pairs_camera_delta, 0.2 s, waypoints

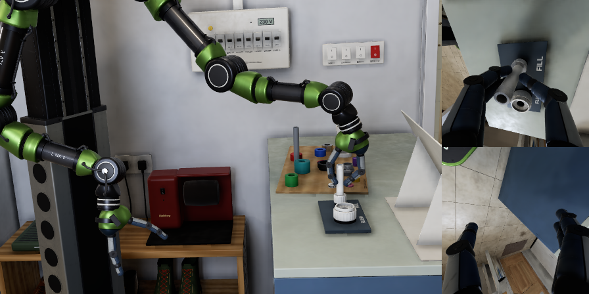R -214 282 1584, 60 78 17, 75 -62 23, 126, tips 0 -75 146, 12 74 147, -12 74 147. L 338 92 1653, -18 93 31, 95 25 -18, 12, tips 0 14 145, 12 -14 146, -12 -15 146. Base. Camera 1500, -5 -97 -26

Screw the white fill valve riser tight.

R: position x=+0 y=+0 z=+0 thumb thumb_x=+0 thumb_y=+0 thumb_z=+0 index index_x=+0 index_y=+0 index_z=+0 middle middle_x=+0 middle_y=+0 middle_z=+0 | L: position x=+0 y=+0 z=-1 rotation rx=-0.4 ry=-6.8 rz=-1.7 grip=+4 thumb thumb_x=+0 thumb_y=+3 thumb_z=+0 index index_x=+0 index_y=-3 index_z=+0 middle middle_x=+0 middle_y=-3 middle_z=+0 | base forward=+0 left=+0 turn_left=+0.0
